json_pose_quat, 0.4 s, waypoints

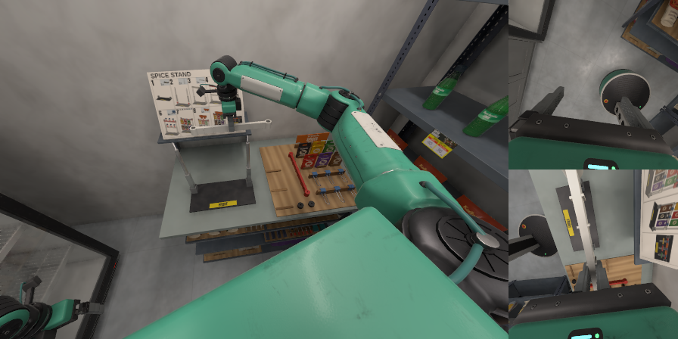R 692 -201 1247, -1 0 -100, 96 -29 -1, 11. L 344 439 987, 0 0 -100, 0 -100 0, 110. Base. Head -26 49. Camera 126 -32 1653, 59 -29 -75, -43 -90 0
{"right": {"position": [0.692, -0.201, 1.247], "rotation": [0.004, -0.804, -0.594, 0.005], "gripper": 0.011}, "left": {"position": [0.344, 0.439, 0.987], "rotation": [0.000, -1.000, 0.000, 0.001], "gripper": 0.110}, "base": [0.000, 0.000, 0.000], "head": [-0.447, 0.850]}

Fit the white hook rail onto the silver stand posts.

{"right": {"position": [0.697, -0.115, 1.237], "rotation": [-0.002, -0.802, -0.597, -0.001], "gripper": 0.000}, "left": {"rotation": [0.001, -1.000, -0.001, 0.001]}, "head": [-0.445, 0.852]}
